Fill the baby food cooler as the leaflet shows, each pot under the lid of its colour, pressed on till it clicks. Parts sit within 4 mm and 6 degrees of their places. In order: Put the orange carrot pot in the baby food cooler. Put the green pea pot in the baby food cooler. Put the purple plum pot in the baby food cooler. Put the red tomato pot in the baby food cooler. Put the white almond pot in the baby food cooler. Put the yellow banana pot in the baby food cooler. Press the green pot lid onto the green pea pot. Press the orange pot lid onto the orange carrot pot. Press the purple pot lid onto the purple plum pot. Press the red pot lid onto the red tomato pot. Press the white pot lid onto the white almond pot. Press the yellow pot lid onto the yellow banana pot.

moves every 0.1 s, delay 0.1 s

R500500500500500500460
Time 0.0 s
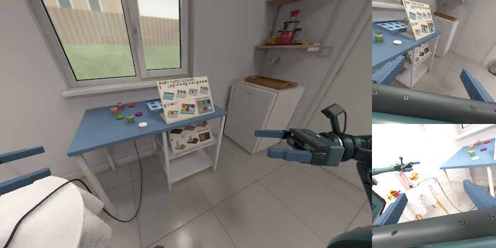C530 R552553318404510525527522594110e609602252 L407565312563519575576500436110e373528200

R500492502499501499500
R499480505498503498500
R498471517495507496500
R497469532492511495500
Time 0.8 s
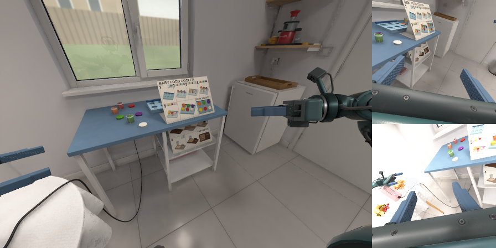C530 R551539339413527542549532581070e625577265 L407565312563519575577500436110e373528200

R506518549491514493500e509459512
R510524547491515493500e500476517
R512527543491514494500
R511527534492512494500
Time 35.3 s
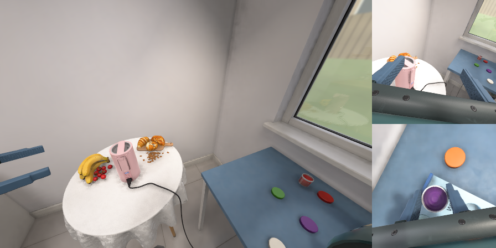C530 R691638250543588478454500411047e631525260 L407565312563519575576500436110e373528200

R500513501
R500507500
hold
R500502500
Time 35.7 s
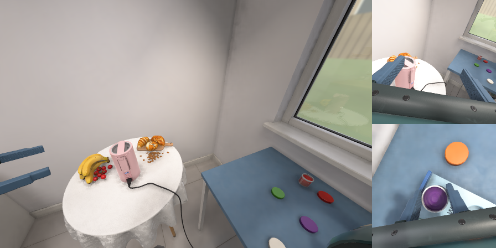C530 R692643250543587478454500411047e632529260 L407565312563519575576500436110e373528200

hold
R500502500500500500514
hold
hold
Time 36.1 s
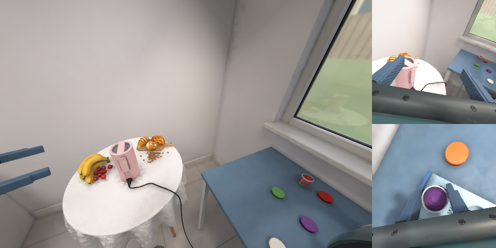C530 R692643249543587478454500411051e632529260 L407565312563519575576500436110e373528200

hold
R502501504
R503492504
R504480506501498500500
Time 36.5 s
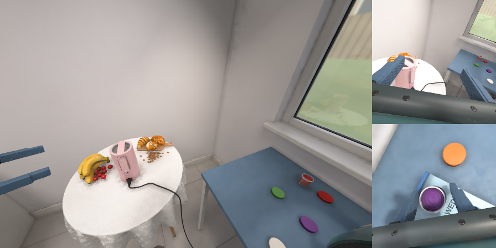C530 R691643249543587477454499411061e632529260 L407565312563519575576500436110e373528200

R506471513500492500500
R509470523500485500509
R511477534500482500500
R511484542500482500500
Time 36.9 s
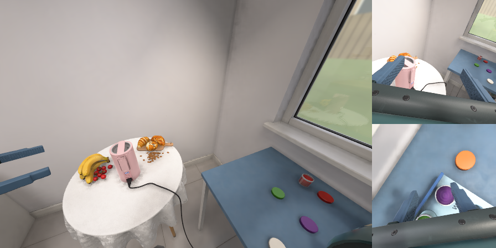C530 R695632256546587484468500405068e630521259 L407565312563519575576500436110e373528200

R508490546500482500500
R505493548500482500500
R501497550501482500500
R497499551501481500500
